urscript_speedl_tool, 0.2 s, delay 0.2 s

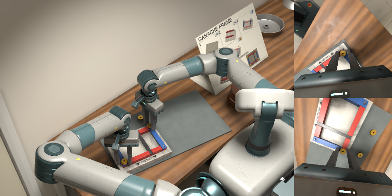R -32 1349 1178, 0 100 0, -67 0 74, 35. L -138 1349 988, 0 100 0, -100 0 1, 35. Base. Camera 1413, -2 71 70, 100 3 0

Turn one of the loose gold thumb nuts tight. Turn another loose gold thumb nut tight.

speedl(in_tool([0.002, -0.002, 0.000, -0.03, 0.03, -0.92]), a=5) # right
rq_move(185) # right
speedl(in_tool([0.002, 0.000, 0.000, 0.01, 0.00, -2.11]), a=5) # left
rq_move(186) # left
set_base([0.000, 0.000, 0.00])
